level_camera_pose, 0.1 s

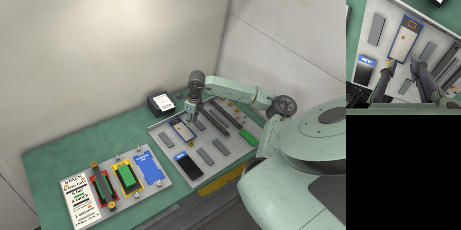R 123 909 810, -1 100 0, 50 1 87, 34. Base. Camera 1021, 3 73 68, 100 -4 0
R531727452499600500550501587034 B500500500

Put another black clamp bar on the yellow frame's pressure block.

R541728462500600500562500578034
